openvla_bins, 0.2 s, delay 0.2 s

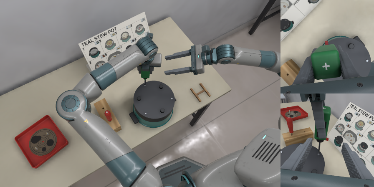R 131 -135 1065, -90 13 43, 7 -90 42, 72. L 26 -111 1092, 1 23 97, 100 3 -2, 42. Base. Camera 1227, 0 -42 -91

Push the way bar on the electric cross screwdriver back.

128 128 128 128 128 128 143 129 122 115 128 129 130 63 128 128 128
